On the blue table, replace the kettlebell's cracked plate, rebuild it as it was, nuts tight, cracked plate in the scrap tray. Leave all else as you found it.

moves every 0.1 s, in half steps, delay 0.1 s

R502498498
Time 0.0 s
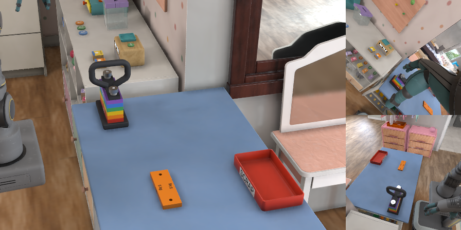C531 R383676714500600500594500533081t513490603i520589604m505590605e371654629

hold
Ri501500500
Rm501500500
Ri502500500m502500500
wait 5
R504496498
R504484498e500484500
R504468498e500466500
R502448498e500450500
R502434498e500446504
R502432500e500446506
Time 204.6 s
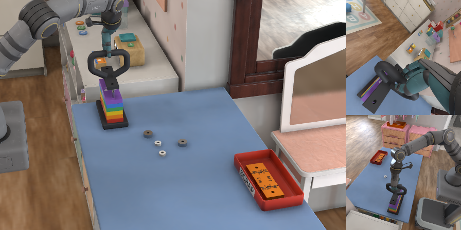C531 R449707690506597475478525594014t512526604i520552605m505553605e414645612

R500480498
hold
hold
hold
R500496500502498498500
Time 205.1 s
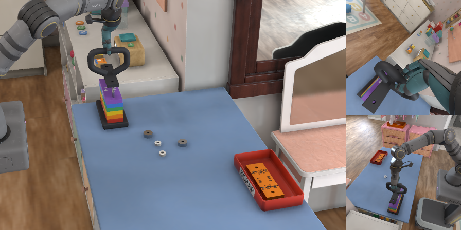C531 R449705690506597476478525594014t512526604i520552605m505553605e413645612

R500500500504496496500
R500504500
R500506500504498498500
R498508500
R498510498
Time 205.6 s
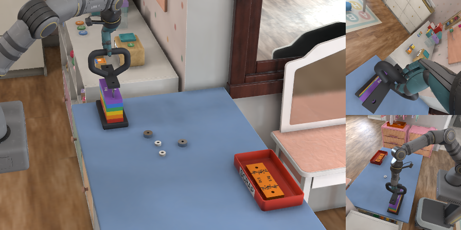C531 R450706690508597477477524594014t512526604i520552605m505553605e413645611

hold
R500500498
hold
hold
R500504498
R500514496
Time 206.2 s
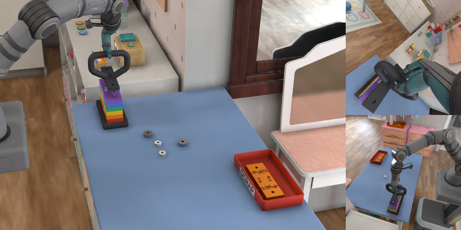C531 R449708690508597478477524594014t513526604i520552605m505553605e413645611

R502528496i498491496m501493497
R502534496
R500534498
R500532498t501510497i499493498m499495498
R498524498t500502499i500500501m499500500
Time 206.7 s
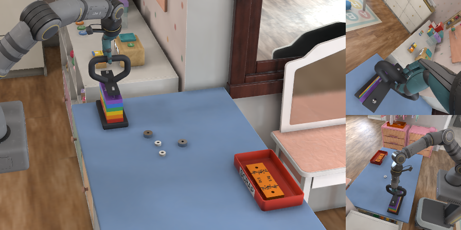C531 R450714690508597478477523594011t513527604i519550604m506551604e415646611

R500510498t500498500i501502501m500502501
Rt500497500i500502500m500502500
Rt500498500i500502500m500502500
Rt500497500i500502499m500503499
Rt500494501i500506500m500506500
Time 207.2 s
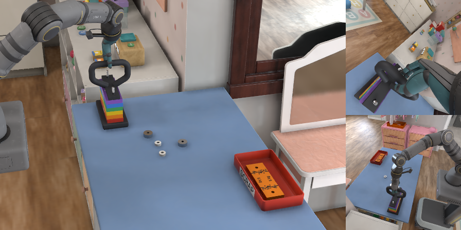C531 R450717690509597478477523594018t512524604i520554605m506555605e415647611

Rt500493501i500508500m500507500
hold
Rt500496500
Ri500501500
hold
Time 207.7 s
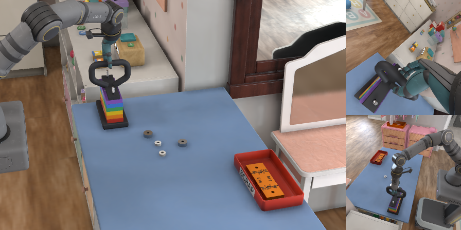C531 R450717690509597478477523594033t512517605i520563605m506563605e415647611

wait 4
R502500500
hold
hold
hold
R500476498
R502452498
R503422494502504500500e487482489
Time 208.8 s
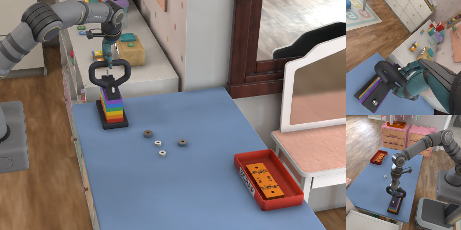C531 R450717690508597478477524594034t512516605i520563605m506563605e415647611

R509410489502508500500t500499500i500501500m500501500
R520424478504518502500
R530454469504528502500
R539496459506538502500
R544528452506544502500
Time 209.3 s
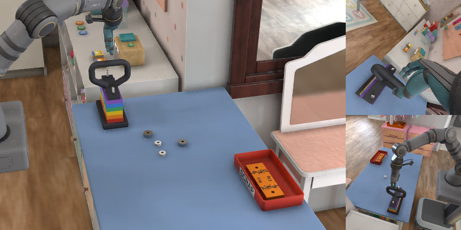C531 R452702688506598479484522596036t512515605i520563605m506564605e412643608

R548548448506548502500
R550556448508550501500
R550558448508550499500
R550558448508550499500
R548558448508550499500
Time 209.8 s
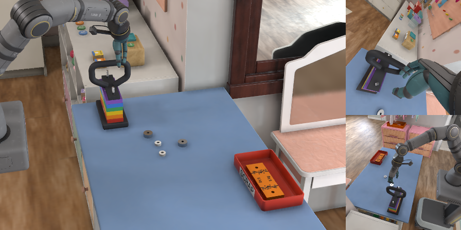C531 R461710678499599483517517597036t512515605i520564605m506564605e411641602

R548558448508550497500
R548558448508548497500
R548558448508548495500
R548558448508548497500
R548558448506550496500
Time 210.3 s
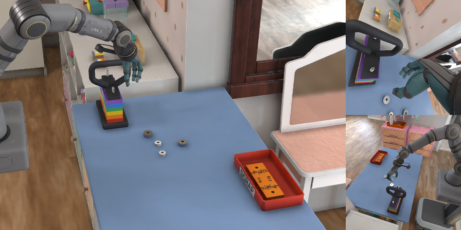C531 R471723668495599489549512586036t512515605i520564605m506564605e411640600

R548558448506550496500
R548558448506550496500
R548558448506548496500
R548558448505548494500
R548558450503550494500
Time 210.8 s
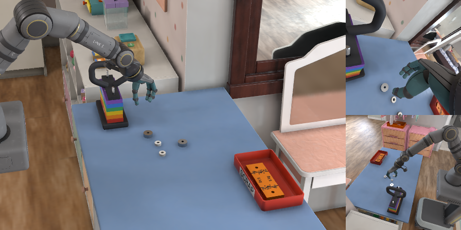C531 R481735658495600496576507564036t512515605i520564605m506564605e412642603

R546558450503550494500
R544558452503546494500
R540562455503542492500
R531568465502532494500
R520570478502522496500
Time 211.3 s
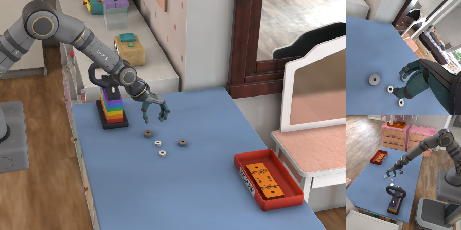C531 R490747648498600500593502536036t512515605i520564605m506564605e414647614

R511554489
R504530496500504498500
R500512498
hold
hold
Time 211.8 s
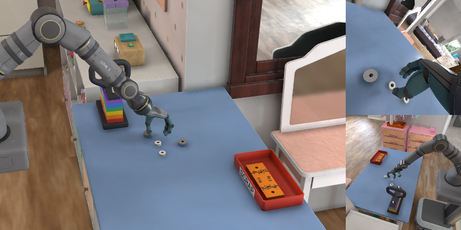C531 R493757645500600500596500527036t512515605i520564605m506564605e417653620

hold
R500512498t501503500i500497500m500497500
R498528498t501504500i500498500m500498500
R498542498t501508499i500496499m500496499
R500548500t500501500i500499500m500499500
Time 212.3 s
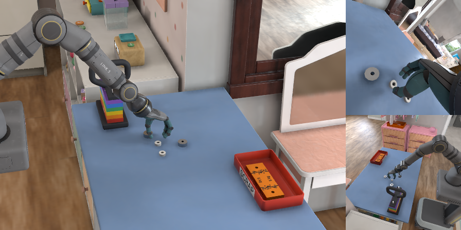C531 R492760645500600500596500527031t513518605i520562605m506562605e417654620

R500536500t500504500i500497500m500497500
R500522500t500498500i500500501m500500501
hold
Ri500501500m500501500
hold
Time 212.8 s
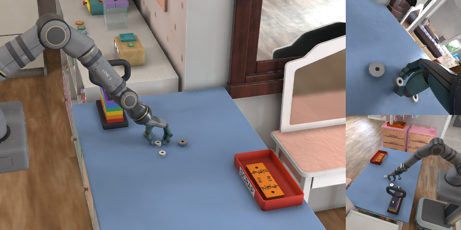C531 R492766645500600500596500527029t513519604i520560606m506560606e420658622

Rt500504501i500494500m500494500
Rt500504500m500495500
Rt500505500i500494500m500494500
Rt500505500i500493500m500494500
Ri500494500m500494500
Rt499500500i500497500m500499500
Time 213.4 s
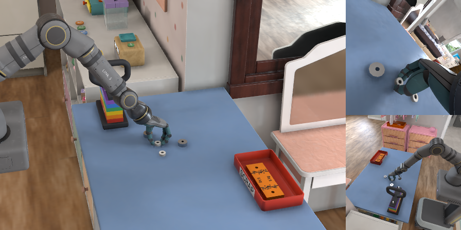C531 R492765645500600500596500527018t513523605i520553606m506554606e420658622

R500500498t500505498i499498498m500498498
Rt501510497i499497498m499497498
hold
Ri499496499m500496499
Ri499495499
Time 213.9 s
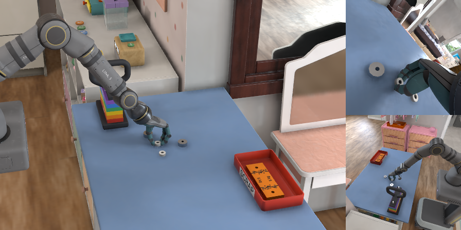C531 R492766645500600500596500527016t513524604i520552605m505553605e420658622

hold
hold
R500488500
R498474500
R493450507
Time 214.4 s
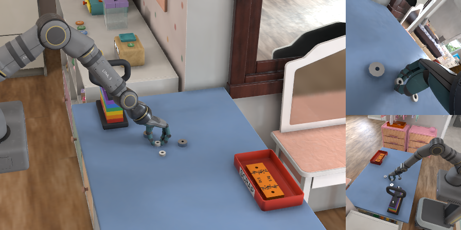C531 R492765645500600500596500527016t513524604i520552606m506553606e419658622

R481428514
R460414531
R438412547
R421416561
R413418567
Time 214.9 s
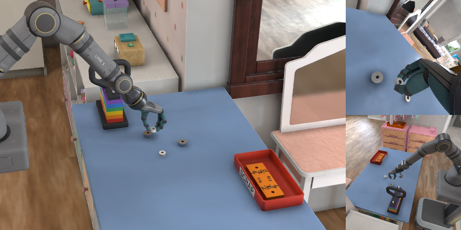C531 R487752649501600500596499527016t513524604i520552606m506553606e411648623

R411420567500502502500
R411420569
R411420569
R411422569
R415426565
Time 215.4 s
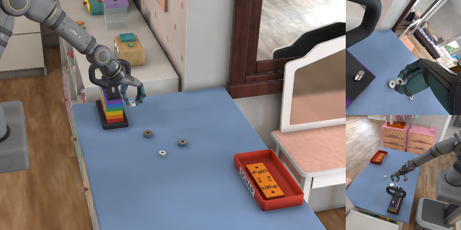C531 R469735663500600500597500526016t513524604i520552606m506553606e390638630

R425436558
R441462545
R460488531
R479504516
R493508507
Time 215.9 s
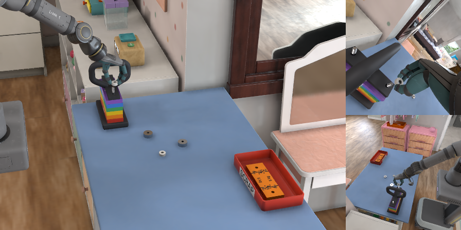C531 R455725675500600500597500526016t513524604i520552606m506553606e375634630

hold
R500502500
R500500500500502500500
hold
hold
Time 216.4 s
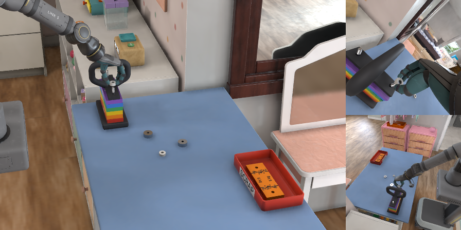C531 R454726676500600500597500526016t513524604i520552606m506553606e374634631

hold
R502504498
R504510498
R504512498
R502514498
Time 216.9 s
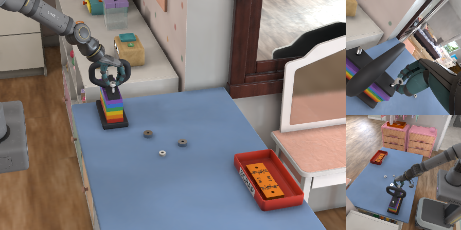C531 R454727676500600500597500525016t513524604i520552606m506553606e374635632

R502512498
R500512498
R502508498
hold
hold
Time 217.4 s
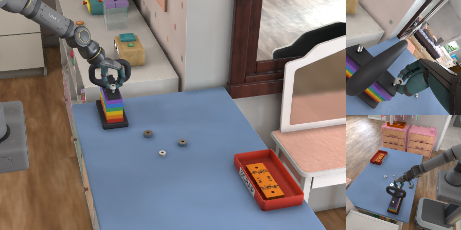C531 R454729676500600500597500525016t513524604i520552606m506553606e375636633

hold
R500510498
R500520498
R500528498
R502530500t502506499i500497499
Rt501502500i500499500m500499500
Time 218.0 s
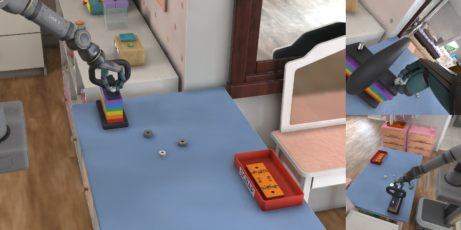C531 R454732675500600500597500525016t513524604i520552606m506553606e375637635

R502512498t500499500i500501500m500501500
Ri500501500m500502500
Rt500498500i500502500m500502500
Rt500498500i500503500m500503500
Rt500495500i499507500m500507500
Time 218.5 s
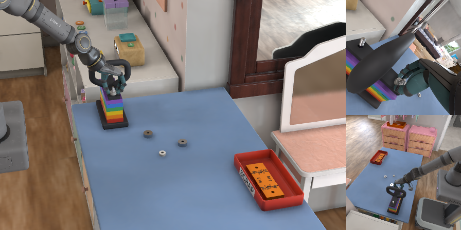C531 R454735675500600500597500525019t513522605i520553606m506554606e376638636

Ri500507500
Rt500497500
hold
hold
hold
hold
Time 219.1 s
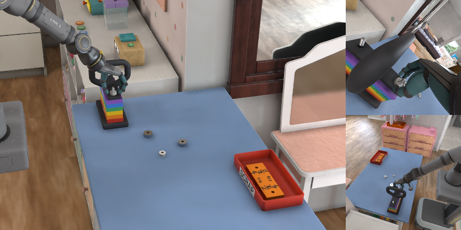C531 R454735675500600500597500525031t513517605i520561606m506561606e376638636

hold
R502480500
R504462498500498500500
R513446493500496500500
R525450484500490500500t500498500i500502500m500502500
R546480472500484500500t500493500i500507500m500507500
R565516461500478500500t500493500
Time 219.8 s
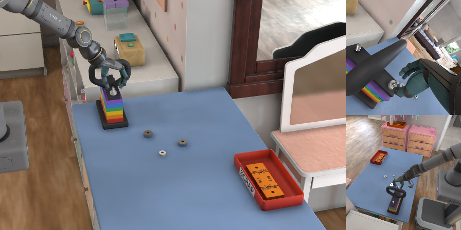C531 R455728675500600500596500527032t513517605i520562606m506562606e376635632

R582548451500472500500
R590566446500470500500
R594574446502468500500
R592578446502470500500
R582588451504474500500
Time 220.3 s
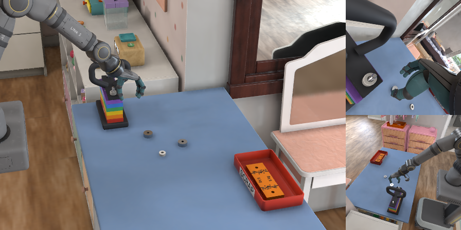C531 R470736666500600499589501545045t513511605i520568606m506568606e397637623

R569596458504478500500
R548594470504484500500
R529582482502490500500
R511556491
R504530498
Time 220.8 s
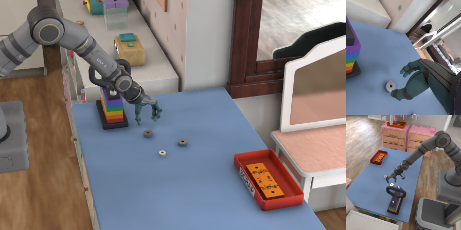C531 R483754659500600500582500558045t513510605i520568606m506568606e418651611

hold
hold
hold
R498512498t500504500i500497500m500496500
R498524498t500505499i500498499m500497499
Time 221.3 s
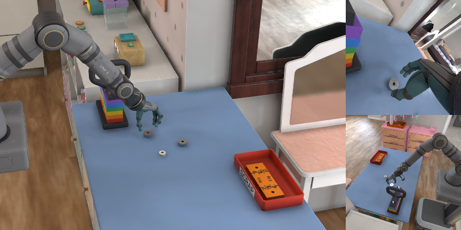C531 R484758658500600500581500558045t513511605i520568606m506568606e420653611

R498536498t500510499i499496499m499495499
R500540500t500502500i500498500m500498500
R500530500t500498500m499500500
R500520500m500501500
Rt500498500
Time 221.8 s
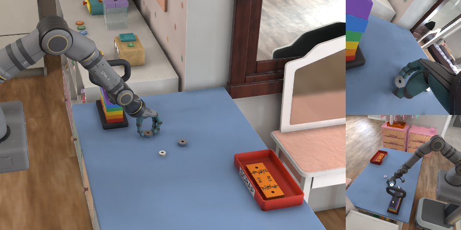C531 R484765658500600500581500558036t513515604i520564605m505564605e422657612

R500502498
hold
Rt500502500i500496500m500497500
Rt500505500i500494500m500495500
Ri500494500
Rt500504500i500494500m500495500
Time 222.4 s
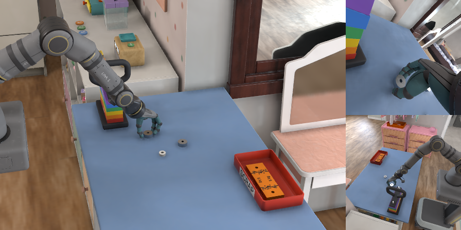C531 R484766658500600500581500558033t513516604i520561606m505562605e423658613

Rt500503500i500494500m500495500
Rt500499500i500499499m500495500
Rm500495500
Rt500504499i499496499m500499499
Rt501512498i499493499m500498498
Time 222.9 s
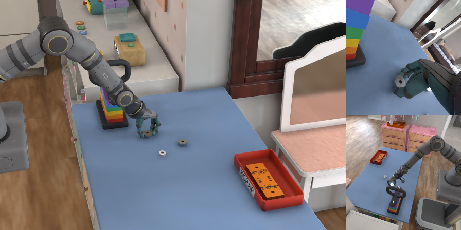C531 R484765658500600500581500558028t512517604i520557605m505556606e423658613

Rt501511498
Rt501511498i499494499m500497499
Rt501511498i499493498m500496499
Rt501512498i499492498
hold
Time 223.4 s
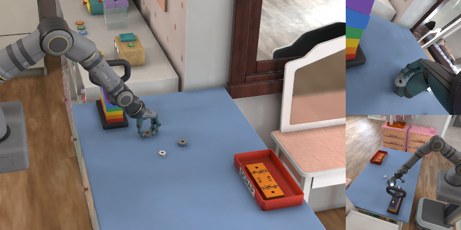C531 R484765658500600500581500558025t512519604i520556605m505556605e423658613

Rt501513497i499492498m500496499
Rt502513497
hold
R500492500t502514497i498491498m500495498
R500482500
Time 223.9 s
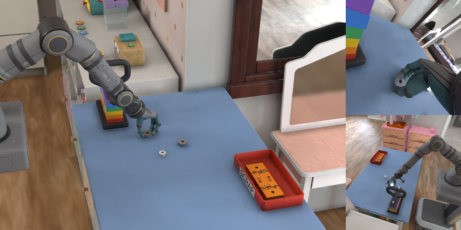C531 R484765658500600500581500558024t512519604i521556605m505556605e423658613

R496456502500502500500
R490428505500504500500i499490497
R475402514500510500500t502515496
R456386524500516500500
R435384537500522500500t502516496m500495498
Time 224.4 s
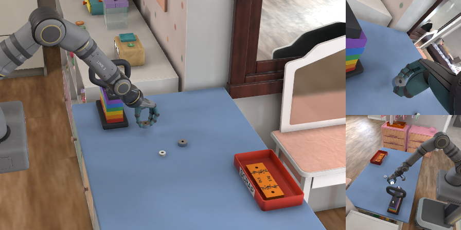C531 R481754660500600500583500556024t512519604i521555606m505556605e418651613

R421386545498528500500i498490497
R414390549500530500500
R412390551500532500500
R414398549502532500500
R422412547500530500500
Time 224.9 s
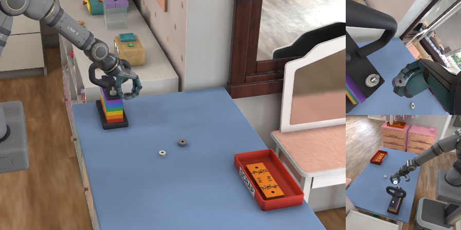C531 R465732669500600500592500539024t512519604i520555606m506556605e392636626

R437444535500524500500e413490517
R456486526500516500500e449502520
R475514514500510500500e478508520
R489520507
hold
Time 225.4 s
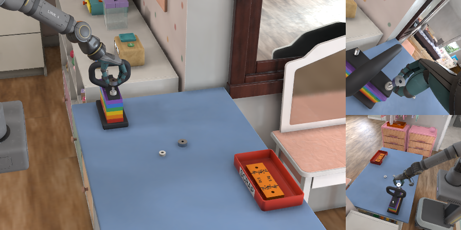C531 R454725675500600500597500526024t512519604i520555606m506556605e375634631

R500504500
hold
R502500498
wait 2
R500504498
R500512498
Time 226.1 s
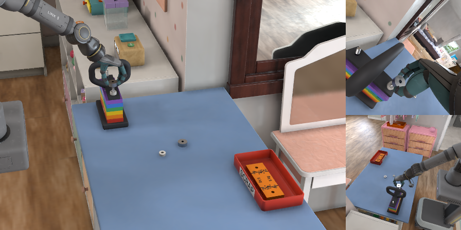C531 R454726675500600500597500526024t512519604i520555606m506556605e374635632

R500516498
R502518498
hold
hold
hold
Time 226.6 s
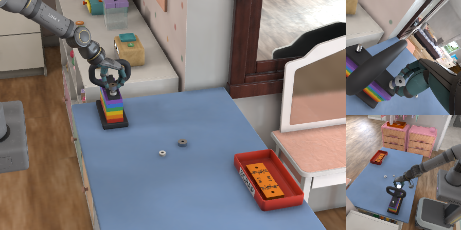C531 R454729675500600500597500525024t512519604i520555606m506556605e375636633

hold
R500504500t504520495i498487496m499494499
R500510500t503519495i498488496m499493498
R500510500t501506499i499496499m500498499
Rt499499500i500501500m501501500
Rt500498500i500501500m501502500
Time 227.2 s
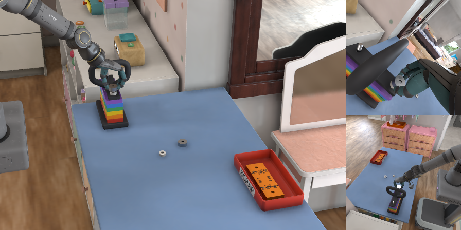C531 R454730675500600500597500525024t513519604i520556606m505555605e375636634

Rt500498500i500502500m500502500
Rt500498500i500502500m500502500
Rt500495500i500507500m500506500
Rt500492500i500511500m500511500
Rt501494500m500509500
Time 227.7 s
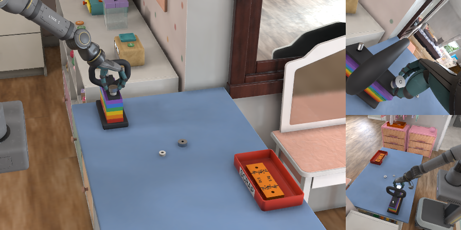C531 R454730675500600500597500526035t512514604i520562606m506561605e375636634

Ri500505499
hold
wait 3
R502500498
R506504500
R510508499
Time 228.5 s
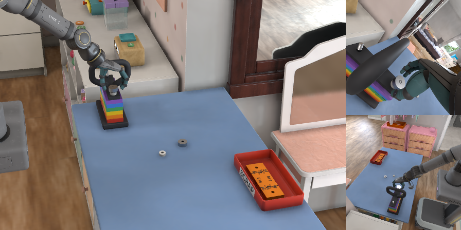C531 R454730675500600500597500526047t513510604i520569605m506569605e375636634

R514508501
R516504501
R514500501
hold
Rt500501500
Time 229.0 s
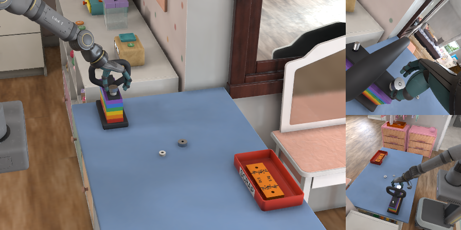C531 R456732676500600500597500525048t513508604i520569605m506569605e377637635

R502500500
R502500500t500503500
Rt500504500
hold
Rt500505500
R505500508
R510500525t500505500
R521500534t500506500
R537498533
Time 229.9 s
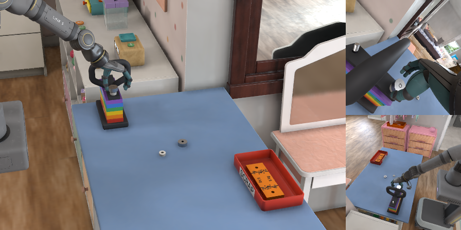C531 R457732677500600500597500526049t512507604i520569605m506569605e378638636

R549498512t500508500
R551498488t498508500
R539500465
R520500450t495502499
R494500450t495498500
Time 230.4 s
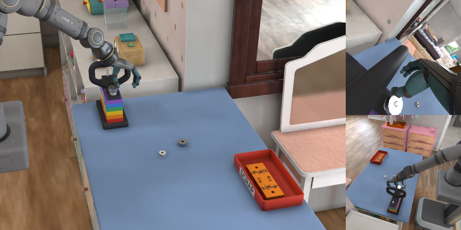C531 R464731680500600500597500525040t516516605i520569605m506569605e383641638

R471500460t496495500
R456500481t498494500
R452500506t500493500
R464500529t501493500
R482500546t504495500
